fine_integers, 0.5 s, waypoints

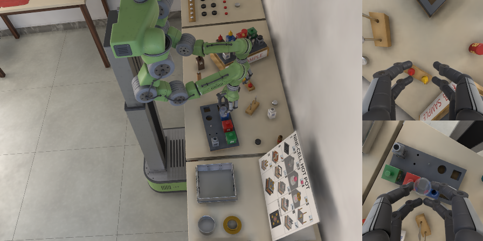R 368 -147 151, -22 -14 -96, -51 86 -1, 28, tips 18 -22 147, 18 22 146, -18 8 142, -18 -8 142. L 476 91 110, 0 0 -100, -81 59 0, 42, tips 18 29 147, 18 -29 147, -18 -29 147, -18 29 147. Base. Camera 268 -1223 1612, -8 57 -82, 99 -2 -11
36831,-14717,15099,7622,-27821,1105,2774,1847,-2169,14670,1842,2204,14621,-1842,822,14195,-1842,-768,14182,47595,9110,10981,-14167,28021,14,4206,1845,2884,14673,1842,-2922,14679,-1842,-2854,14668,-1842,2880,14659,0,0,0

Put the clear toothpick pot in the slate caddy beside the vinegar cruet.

29692,-11686,10259,352,-28575,86,1289,1847,-1061,14326,1842,597,14119,-1842,814,14177,-1842,-735,14164,47582,9116,11003,-14165,28015,16,4232,1845,2882,14678,1842,-2987,14673,-1842,-2815,14673,-1842,2847,14689,-15,-9,1
